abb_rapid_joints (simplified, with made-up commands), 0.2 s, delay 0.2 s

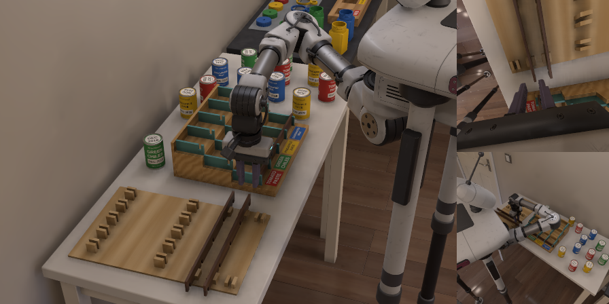R joints 26 104 -80 135 -73 87 1, 478 227 92, 0 -1 -100, 95 32 0, 24. Torso joints 593. Base. Camera -276 1234 1056, 51 -64 -57, -79 -61 -3
MoveAbsJ [25.9,103.6,-80.4,135.1,-73.5,87.5,1.5], v10, fine, tool0;
g_MoveTo 24.3;
Set_torso [593.5];
Set_base [0.0,0.0,0.0];

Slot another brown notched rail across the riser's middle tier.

MoveAbsJ [8.9,104.5,-86.0,126.9,-75.8,84.5,9.0], v400, fine, tool0;
Set_base [-0.2,-0.2,0.0];
